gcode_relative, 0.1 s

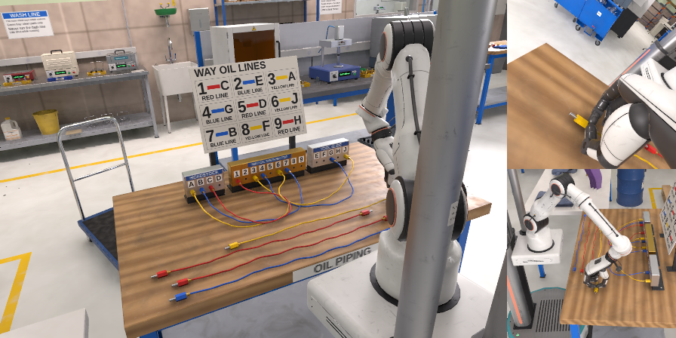R 395 -353 10, 0 -4 -100, -99 10 0, 0, tips 24 55 155, 27 75 156, 9 61 100, -14 57 89, -30 56 80. Base. Camera -306 532 590, 82 -41 -41, -47 -88 -6

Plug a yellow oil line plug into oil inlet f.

G91 G1 X0.1 Y0.5 Z8.3
M100 (ring) 0.0 0.0 -1.2
